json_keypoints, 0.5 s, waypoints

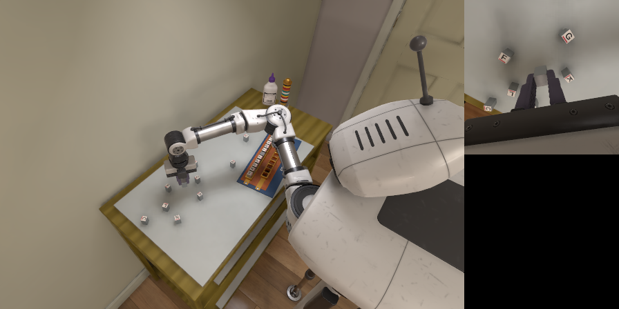R 713 74 103, 1 0 -100, -58 -81 -1, 20. Base. Camera 198 423 967, 40 -51 -76, -78 -63 1
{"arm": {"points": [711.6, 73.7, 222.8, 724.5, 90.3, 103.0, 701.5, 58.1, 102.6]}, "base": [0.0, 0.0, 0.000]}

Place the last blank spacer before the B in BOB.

{"arm": {"points": [652.8, -56.2, 222.9, 651.5, -46.3, 102.9, 654.3, -66.6, 102.9]}, "base": [-0.1, -0.1, 0.000]}
